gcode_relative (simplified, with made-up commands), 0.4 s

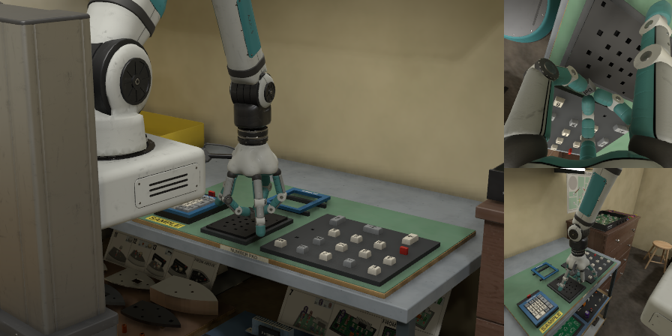R 484 101 62, 1 -1 -100, 94 -34 1, 15, tips 0 -15 133, 97 -31 142, 9 13 133, -9 13 134, -88 -29 145. Base. Camera -658 -990 640, 69 66 -29, 69 -72 0

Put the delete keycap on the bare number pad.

G91 G1 X-15.3 Y27.8 Z-8.5 A0.1 B0.1 C22.3 S0.0
